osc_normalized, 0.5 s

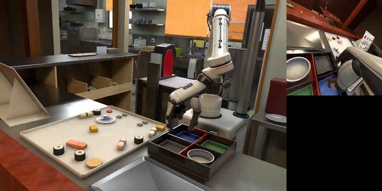R 506 92 1022, 1 0 -100, 71 -70 1, 37, tips 21 26 176, 21 107 178, 9 62 105, -14 57 94, -30 55 85. Base. Camera 1295 524 1407, -75 -60 -28, -64 77 5

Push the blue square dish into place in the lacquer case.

[-0.346, 0.003, -0.076, 0.000, 0.000, 0.000, 0.45, 0.000, 0.000, 0.000, 0.000, 0.000, 0.000, 0.000, 0.000, 0.000, 0.000, 0.000, 0.000, 0.000, 0.000, 0.000, 0.000, 0.000, 0.000]
